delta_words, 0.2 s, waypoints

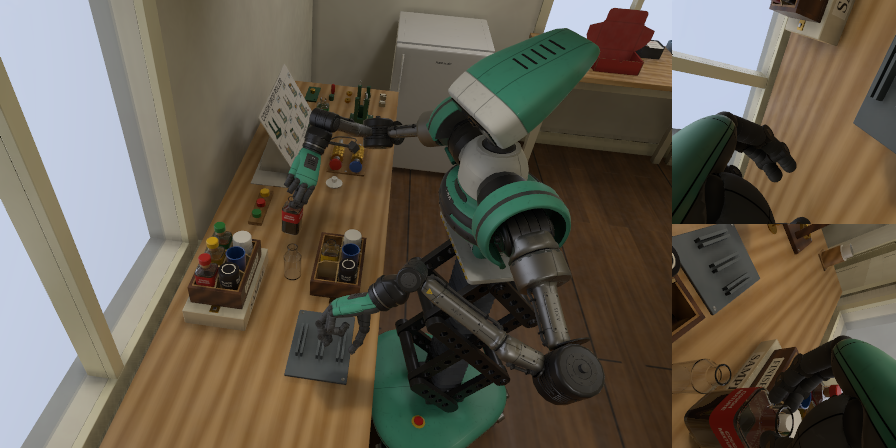R -64 831 1048, -43 90 1, 1 2 -100, 23, tips 16 28 124, 24 66 126, 6 66 125, -9 41 57, -21 40 52. L 55 868 620, -19 88 -44, 92 0 -40, 38, tips 15 -20 124, 23 -73 125, 6 -73 125, -10 -40 66, -22 -39 59. Base. Camera 1061, 3 66 75, 100 -5 0

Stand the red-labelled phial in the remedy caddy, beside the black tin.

R right 36 up 26 near 38 ccw 4 close 15t501512497i499494499m500495498r500500499l500500500 L right 0 close 1t500500500m500501500r500500499l500500499 B500500500
